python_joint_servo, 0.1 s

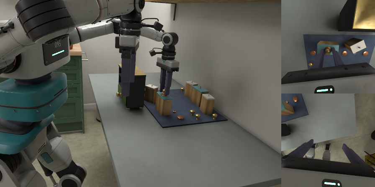R joints 117 28 -93 95 -65 97 -111, 430 -97 260, 0 0 -100, 0 -100 0, 128. L joints 108 33 -116 70 110 -81 63, 571 256 122, 0 0 -100, -53 85 0, 34. Torso joints 323. Base. Camera 516 -782 497, -6 93 -36, 99 9 6
right.servo_j([2.040, 0.481, -1.628, 1.663, -1.142, 1.689, -1.945])
right.gripper.move(0.128)
left.servo_j([1.880, 0.581, -2.019, 1.216, 1.916, -1.415, 1.106])
left.gripper.move(0.034)
torso.move(0.323)
base.move(0.000, 0.000, 0.000)

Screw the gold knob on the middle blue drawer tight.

left.servo_j([1.894, 0.578, -2.042, 1.218, 1.934, -1.402, 1.573])
